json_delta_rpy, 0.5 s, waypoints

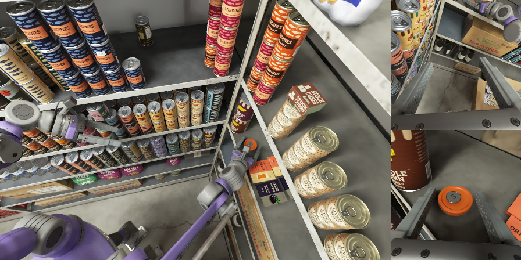R 773 -141 35, 90 17 -40, 18 -98 0, 70. L 358 192 222, 61 -48 -63, -27 -87 41, 80. Camera 332 -203 793, 36 33 -87, 70 -71 2

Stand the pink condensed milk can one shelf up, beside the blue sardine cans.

{"right": {"position": {"x": -47.1, "y": -6.1, "z": 25.4}, "rotation": {"roll": 0.0, "pitch": 0.1, "yaw": 0.0}, "grip": 0.93}, "left": {"position": {"x": -6.2, "y": -9.8, "z": -45.3}}}
